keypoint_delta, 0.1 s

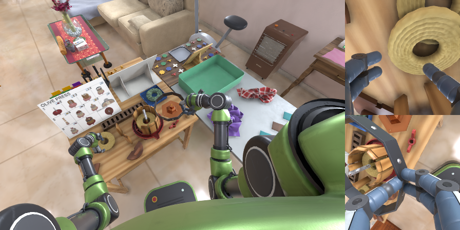R 69 655 425, -31 92 22, 85 37 -38, 0, tips 0 -7 145, 12 7 146, -12 7 146. L -467 911 316, 4 100 8, -19 -7 98, 57, tips 0 37 145, 12 -37 147, -12 -36 146. Base. Camera 1757, 0 86 51, 100 0 0

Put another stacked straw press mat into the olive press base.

R501499499498499502498500502t500523486i500483491m500483491 L499505499498500505500501497t500500500i500500500m500499500 B500500500
